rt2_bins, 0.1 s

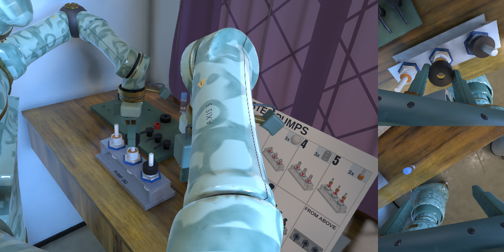R 441 -233 283, 0 0 -100, 0 -100 0, 110. L 440 185 138, 0 0 -100, -33 -94 0, 41. Base. Camera 259 -546 614, 37 78 -50, 92 -39 8

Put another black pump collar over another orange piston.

0 128 128 128 128 128 128 0 128 128 126 128 128 128 183 128 128 128
